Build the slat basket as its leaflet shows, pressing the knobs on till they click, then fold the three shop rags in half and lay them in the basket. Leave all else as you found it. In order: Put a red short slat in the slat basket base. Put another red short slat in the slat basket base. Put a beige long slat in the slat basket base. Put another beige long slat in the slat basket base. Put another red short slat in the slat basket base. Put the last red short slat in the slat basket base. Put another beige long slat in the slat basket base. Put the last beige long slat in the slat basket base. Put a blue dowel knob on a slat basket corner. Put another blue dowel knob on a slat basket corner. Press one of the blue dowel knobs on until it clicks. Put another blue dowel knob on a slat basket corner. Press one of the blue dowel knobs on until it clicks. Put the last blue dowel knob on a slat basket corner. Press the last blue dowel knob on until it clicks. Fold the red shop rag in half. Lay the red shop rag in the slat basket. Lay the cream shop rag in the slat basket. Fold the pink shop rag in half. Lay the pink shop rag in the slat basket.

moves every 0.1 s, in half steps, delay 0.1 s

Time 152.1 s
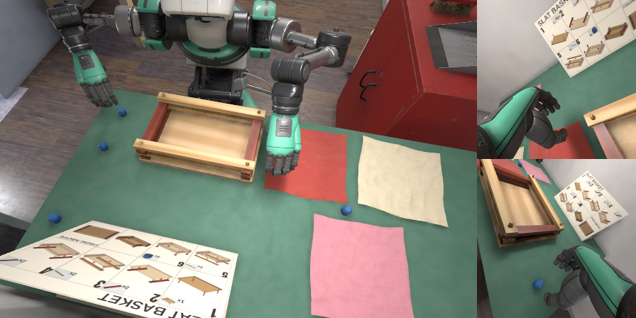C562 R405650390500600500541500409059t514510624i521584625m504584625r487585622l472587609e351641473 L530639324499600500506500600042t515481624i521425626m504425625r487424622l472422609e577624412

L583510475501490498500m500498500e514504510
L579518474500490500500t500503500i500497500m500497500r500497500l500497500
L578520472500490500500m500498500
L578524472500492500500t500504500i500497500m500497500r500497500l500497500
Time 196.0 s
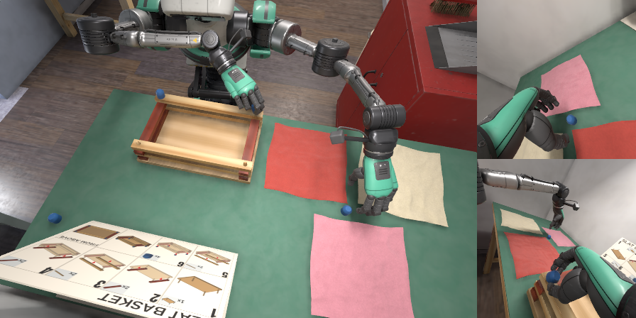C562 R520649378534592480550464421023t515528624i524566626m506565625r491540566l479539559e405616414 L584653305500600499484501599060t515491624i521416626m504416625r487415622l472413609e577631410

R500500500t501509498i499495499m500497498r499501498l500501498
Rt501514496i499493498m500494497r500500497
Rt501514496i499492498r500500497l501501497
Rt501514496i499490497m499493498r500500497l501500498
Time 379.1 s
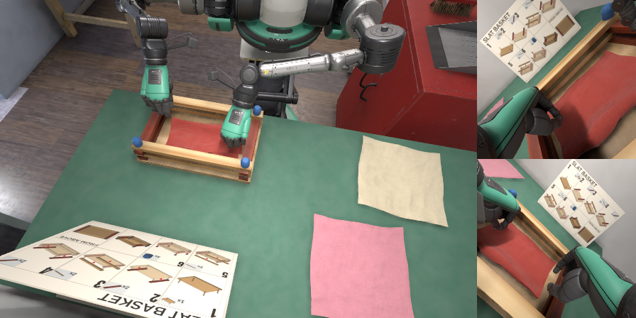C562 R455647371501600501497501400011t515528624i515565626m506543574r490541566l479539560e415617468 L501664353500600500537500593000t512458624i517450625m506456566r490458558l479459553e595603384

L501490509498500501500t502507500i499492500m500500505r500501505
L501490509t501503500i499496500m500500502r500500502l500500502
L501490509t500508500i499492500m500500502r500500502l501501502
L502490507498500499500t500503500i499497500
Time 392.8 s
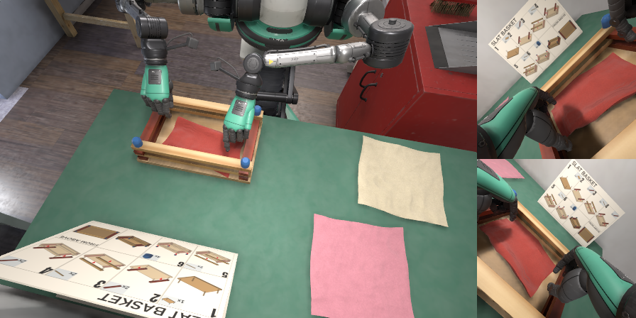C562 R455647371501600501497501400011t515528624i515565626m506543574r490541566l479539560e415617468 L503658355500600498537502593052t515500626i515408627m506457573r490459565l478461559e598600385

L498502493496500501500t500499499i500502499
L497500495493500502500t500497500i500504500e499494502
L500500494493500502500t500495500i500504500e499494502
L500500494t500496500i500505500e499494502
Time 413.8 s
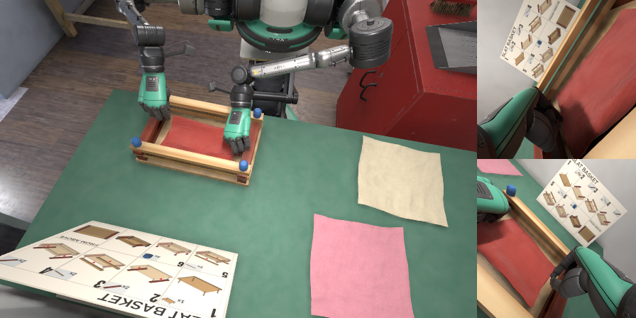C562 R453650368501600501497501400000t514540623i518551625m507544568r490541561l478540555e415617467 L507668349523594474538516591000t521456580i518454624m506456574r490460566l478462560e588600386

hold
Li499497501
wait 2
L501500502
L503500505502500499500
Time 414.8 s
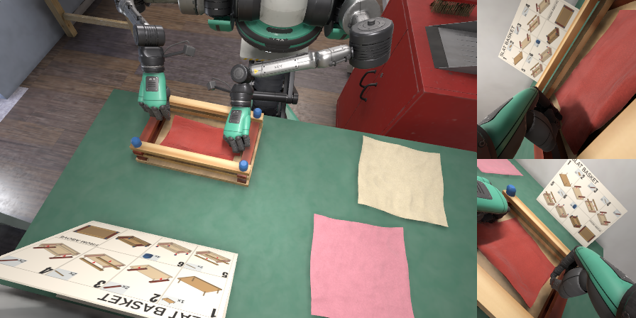C562 R453650368501600501497501400000t514540623i518551625m507544568r490541561l478540555e415617467 L507668350523594477539513591000t521456580i517450625m506456574r490460566l478462560e588600386

L502502513
L502500513504500499500i500502499
L503496509504500499500i500503499
L503490505504500499500i500502500
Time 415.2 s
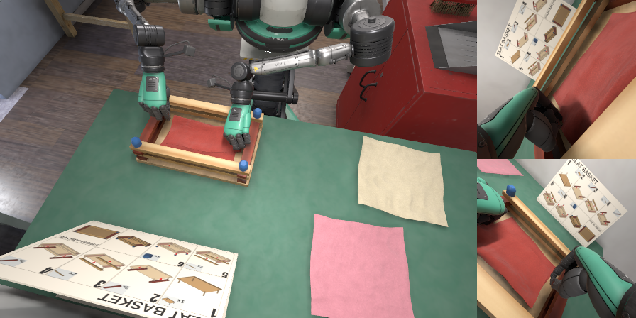C562 R453650368501600501497501400000t514540623i518551625m507544568r490541561l478540555e415617467 L507668353524595480539509592000t521456580i517452624m506456574r490460566l478462560e588599386

L502484501
L502480499
L503482497i500499500
L504486495
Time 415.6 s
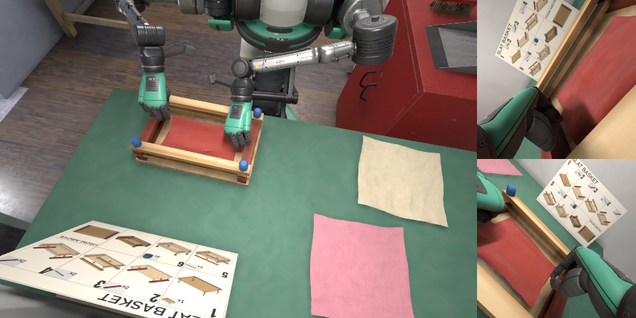C562 R453650368501600501497501400000t514540623i518551625m507544568r490541561l478540555e415617467 L508665353524595482539508592000t521456580i517454624m506456574r490460566l478462560e589598386

hold
Li500498501
Li500498501
hold
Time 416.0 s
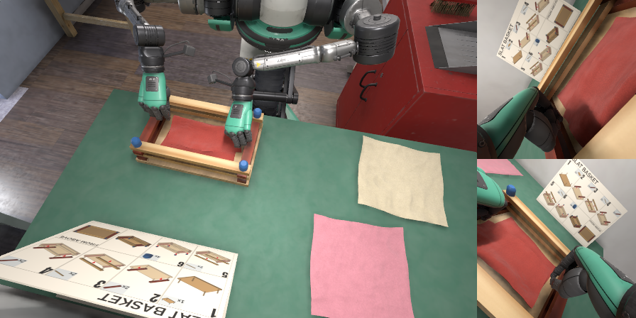C562 R453650368501600501497501400000t514540623i518551625m507544568r490541561l478540555e415617467 L508664353524595482539508592000t521456580i518454624m506456574r490460566l478462560e590598386

hold
L501500498
L501504496498500499500
L505508491
L505510489497500497500
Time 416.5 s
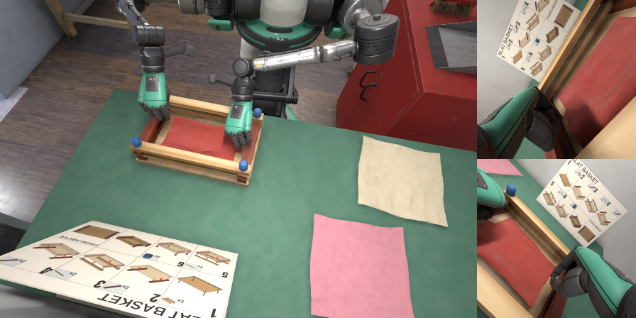C562 R453650368501600501497501400000t514540623i518551625m507544568r490541561l478540555e415617467 L508664352524595481539508592000t521456580i518452625m506456574r490460566l478462560e590598386

L504510489
L502512492
L501512496
L500512500
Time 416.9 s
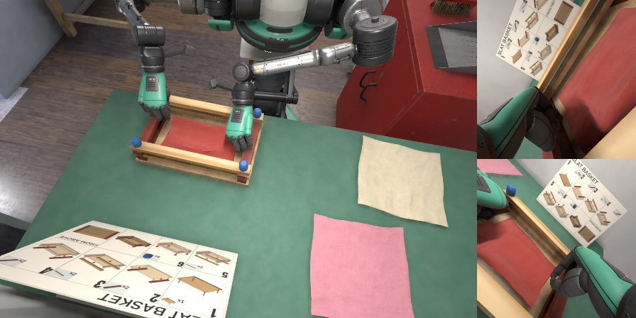C562 R453650368501600501497501400000t514540623i518551625m507544568r490541561l478540555e415617467 L509667350526595480539509592000t521456580i518452625m506456574r490460566l478462560e589599386

L499508502
L500504500
L500502500498500499500
L501502498i499500500
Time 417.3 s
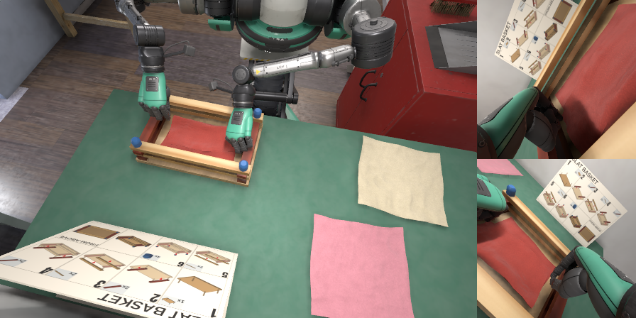C562 R453650368501600501497501400000t514540623i518551625m507544568r490541561l478540555e415617467 L509668350525595480539509592000t521456580i518452624m506456574r490460566l478462560e589600386

L499502496498500501500i499499500
L499502491496500501500
L499502489496500501500e495492503
L497500489496500501500e493494502
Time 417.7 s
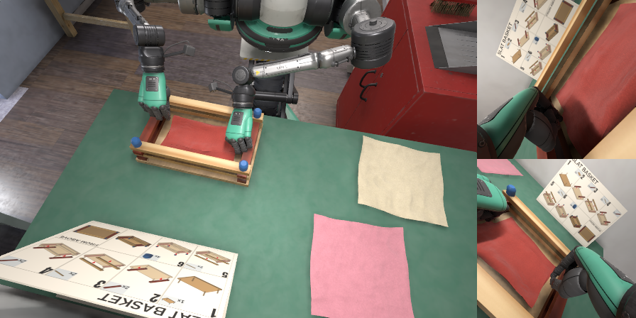C562 R453650368501600501497501400000t514540623i518551625m507544568r490541561l478540555e415617467 L509668349525594478539511591000t521456580i518454624m506456574r490460566l478462560e589600385

L497500489495500503500
L497500489495500503500
L497500489496500501500
L497500491496500501500i499496501
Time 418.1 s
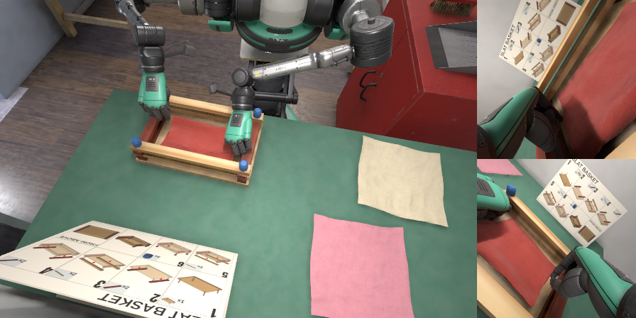C562 R453650368501600501497501400000t514540623i518551625m507544568r490541561l478540555e415617467 L508668346524594475539515591000t521456580i518455624m506456574r490460566l478462560e588600386

L498500493496500501500
L500500494496500501500r501500501
Li499495502
hold
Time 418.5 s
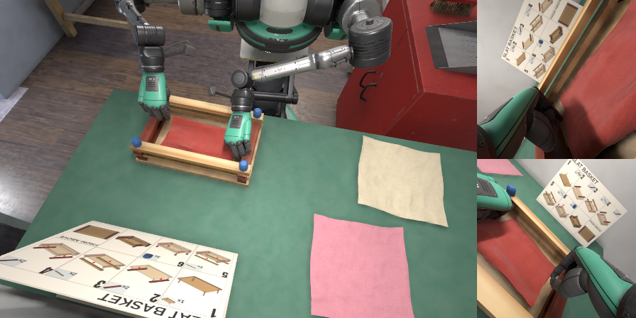C562 R453650368501600501497501400000t514540623i518551625m507544568r490541561l478540555e415617467 L507668345524593472539518591000t521456580i518454624m506456574r490460566l478462560e587600386

Li499495502r500500501
hold
Lr499500501
L500502500
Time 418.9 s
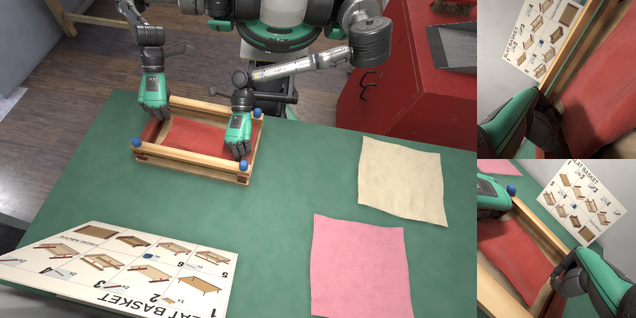C562 R453650368501600501497501400000t514540623i518551625m507544568r490541561l478540555e415617467 L508668345524593471539518590000t521456580i517450625m506456574r491460566l478462560e587600386

L499502498498500501500i499500500
L497502495i500501500
L497502491493500502500
L493502488491500501500i500502499
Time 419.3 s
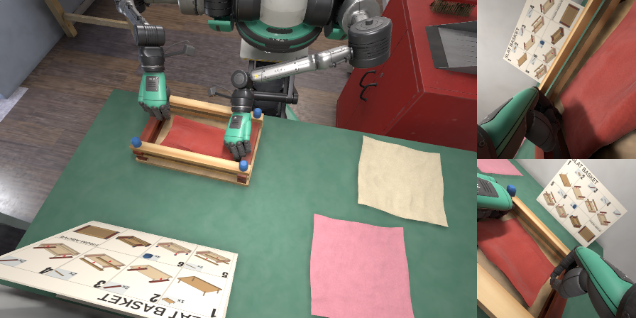C562 R453650368501600501497501400000t514540623i518551625m507544568r490541561l478540555e415617467 L507668344523592470538520590000t521456580i517450625m506456574r490460566l478462560e587600386

L494502486491500501500
L494502486491500503500i500501500
L496502486491500503500
L496504486491500503500i500501500
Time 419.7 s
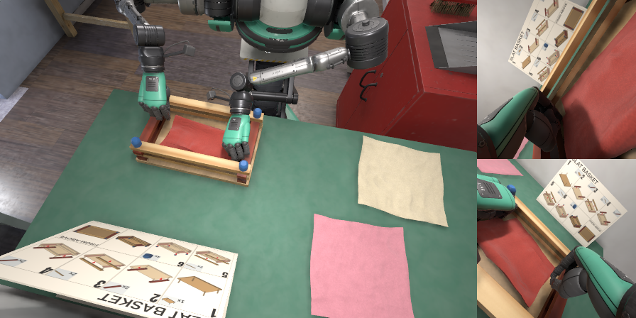C562 R453650368501600501497501400000t514540623i518551625m507544568r490541561l478540555e415617467 L506668341522591464538526589000t521456580i517451625m506456574r490460566l478462560e586601386

L497504489491500501500
L499504491
hold
hold
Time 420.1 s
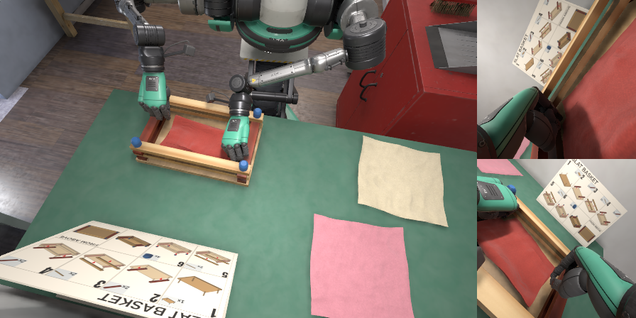C562 R453650368501600501497501400000t514540623i518551625m507544568r490541561l478540555e415617467 L505668339521589459538531587000t521456580i517452625m506457574r490460565l478462560e585602386

L499502498r501499501
R502500499t501502499i500499499m500500501 L498500499
R505500497501500498500t501499500i500503500m500500503r500500502l500500502 L497496503m500499501
R507500496t501493501i499510501m500500506r500499505 L498488508r500500501
R507500496499498496500t500494501i499508501 L496482511
R509500497499498496500t500491501i498510500r500499503l500500502 L495482515502502501500e501484504
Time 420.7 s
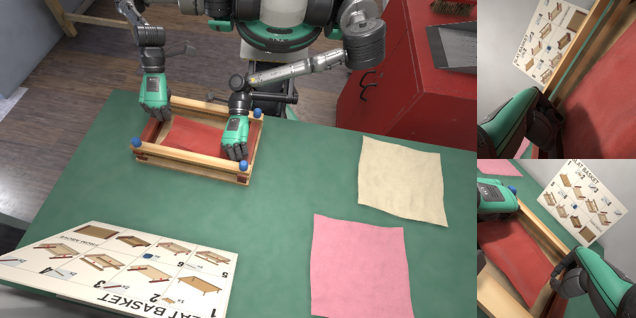C562 R454650367502600501497501400000t515538623i517554625m507543571r490541563l478540556e415617466 L505667340521589459538531587000t521456580i517452625m506456574r491459566l478462560e585601386

R509502497499500496500t500497500i499503499 L492486519506506502500r499501500
R511502497501500496500t500494500i499507500r500500501 L491490522511508504500
R511502497501498496500t500498500i499503500 L493494523513510504500
R512500495499498496500t500494500i499507500l501499501 L494498519513510504500
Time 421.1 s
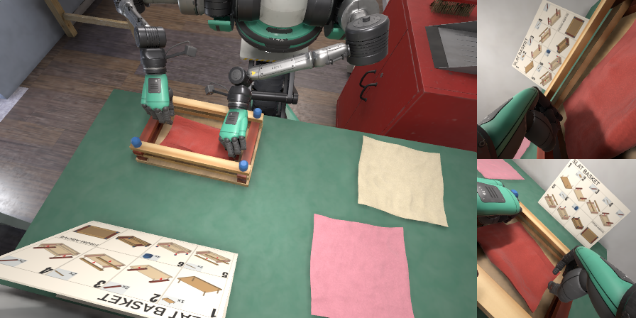C562 R456650367505600501498501400008t515530624i516563625m507544574r490540566l478540558e415617465 L503664344519591462540528587000t521456580i517452625m506456575r490460567l478462560e586599386

R510500495499500496500t500497500i499503500 L496502513510508503500
R509500497499500496500t500493500i500507500 L498510508506504502500
R509500497t500497500i500503500 L499514504
R511500497501498496500t500493500i500507500 L500516500
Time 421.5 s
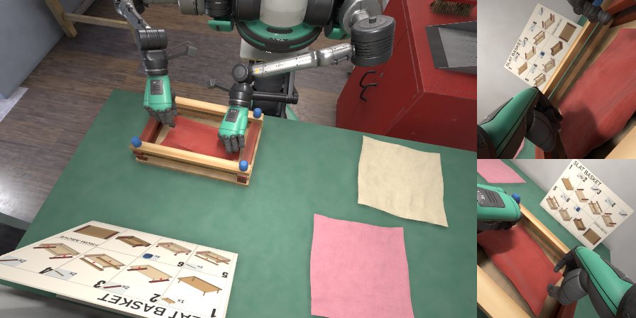C562 R458650366508600501498501400016t515525624i515569626m507544574r490540566l479539559e415617464 L502665347515594468545523587000t521456580i517452625m506456575r490460567l478462560e588599386

R511500497501498496500t501498500i500502500 L500514500
R509500497499498496500t501493500i500507500 L501510502502500501500
R509502497499500496500t500498500i500502500 L502504507502502499500
R509502497499500496500t500493500i500507500 L503500511505504497500
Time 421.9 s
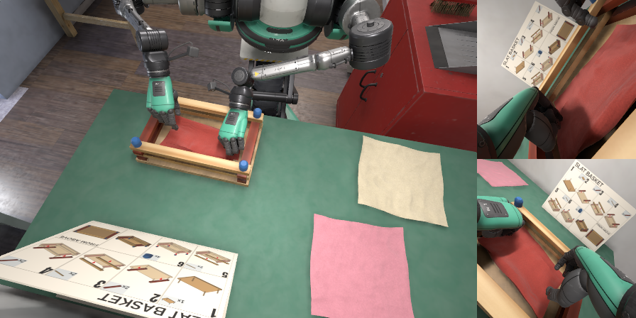C562 R461650365510599501500501400024t515520624i515575626m507544574r490540566l479539559e415616463 L502668347515594469545522587000t521456580i517452625m506456575r490460567l478462560e588601385

R512502495501500496500t500498500i500501500 L504500516507504498500
R512500495501498496500t500493500i500506500 L503500518509504499500
R512500495t500498500i500501500 L502500520509504499500e504494501
R509500497499500496500t500493500i500507500 L503500518509504497500e501490502
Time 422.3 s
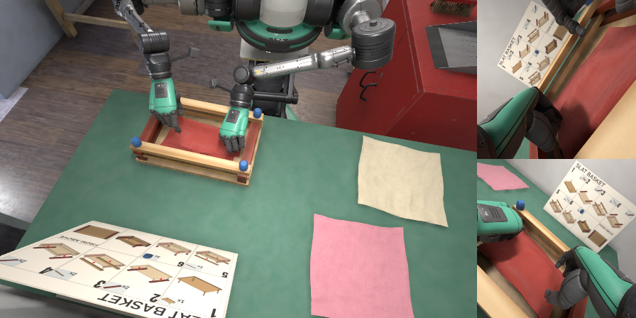C562 R463651364513599502500502400032t515514624i515580626m507544574r490540566l479539559e415616462 L502668350515595472547518586000t521456580i517451625m506456575r490460567l478462560e590601385

R509500497499500496500t500498500i500502500 L503500518509504497500
R509502497499500496500t500493500i500507500 L503500518509502497500
R510500495501498496500t500497500i500502500 L503500518507502496500i500501500
R509500497501498496500t500493500i500507500 L502496513505502497500i500502499
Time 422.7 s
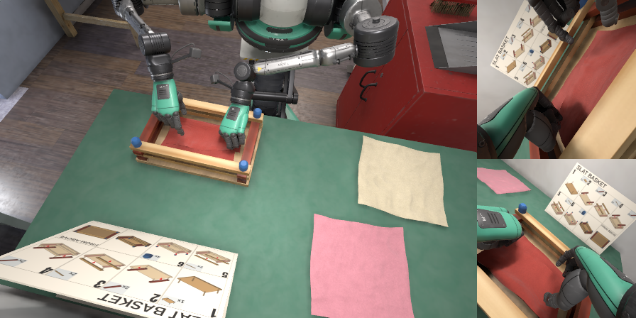C562 R465651363516599501501501400040t515509624i515585626m507544574r490540566l479539559e415616461 L503668354516596478550511586000t521456580i517451625m506456575r490460567l478462560e590599386

R509500497499498496500t500497500i500502500 L501490509504502499500
R511500497499500496500t500493500i500507500 L503484503502502499500
R511500497499500496500t500497500i500503500 L504480499501502496500
R511500497t500493500i500507499 L509482497498502493500
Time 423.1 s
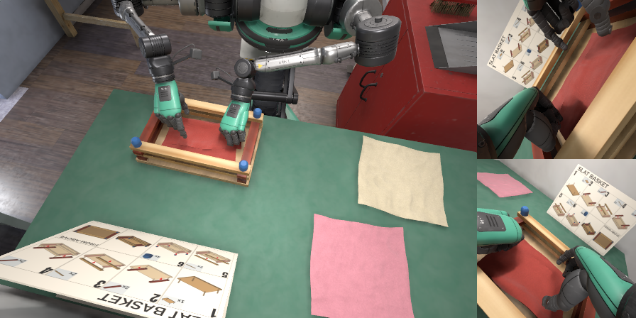C562 R467651362519598502502502400049t515503624i515591626m507544574r490540566l479539559e415616459 L503666356518597481551508586000t521456580i517454624m506456575r490460567l478462560e591599386

R511502497501498496500t500497500i500503499 L514486494496502493500
R512502495501498496500t500494500i500506500 L514492494496502493500
R512504495500498494500t500498500i500502500 L510496495498502493500
R514508494500500494500t500495500i500504500 L505498497499502496500
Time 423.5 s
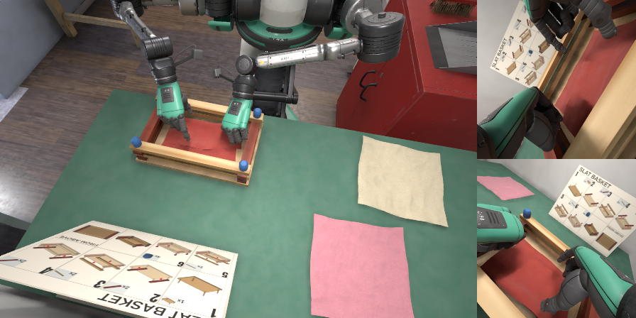C562 R470652362522598503503502400059t515497624i515598625m507544574r490540566l479539559e415616458 L506663355522595479553507585000t521456580i517454624m506456575r490460567l478462560e592597386

R516514495498500493500t500497500
R519516493499498491500t500496499i500504499
R519516493499496491500
R521516492499498491500t500497499i500503499
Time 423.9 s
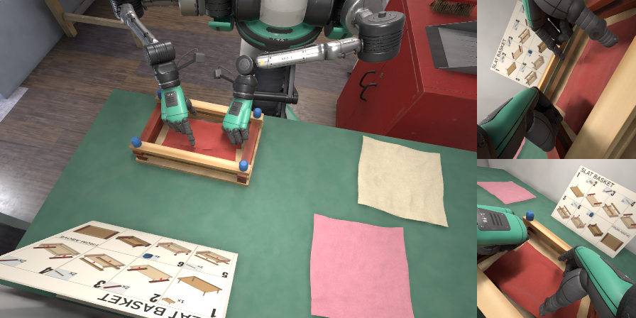C562 R473654360527596502504501400066t515492624i515602625m507544574r490540566l479539559e416616457 L507663355524595478554506584000t521456580i517454624m506456575r490460567l478462560e592596386

R521516494499498491500t500498500
R519516493499498491500t500498500i500504499
R519516493500498492500
R516514495500498494500
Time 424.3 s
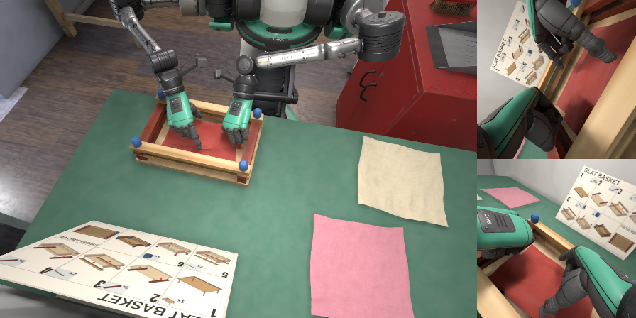C562 R478658359533594502506500400070t515489623i515604624m507544574r490540566l479539559e416617455 L507663354524595478554506584000t521456580i517454624m506456575r490460567l478462560e592596386

R512510495499498496500t500499500
R505504497499500498500
R502500501
hold
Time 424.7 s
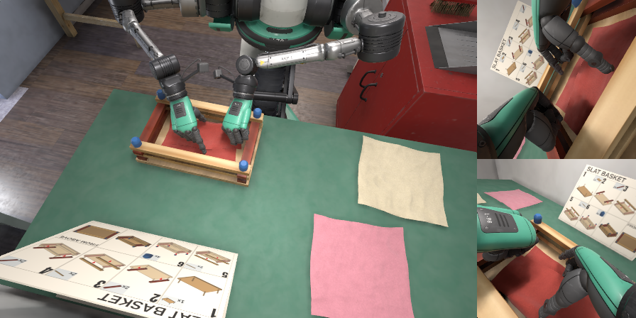C562 R480660358536593502507500400072t515488623i515606624m507544574r490540566l479539559e416617453 L507663354524595478554506584000t521456580i517454624m506456575r490460567l478462560e592596386

hold
hold
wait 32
R504500499502502499500e499492498
R509502499503502497500 L502502499
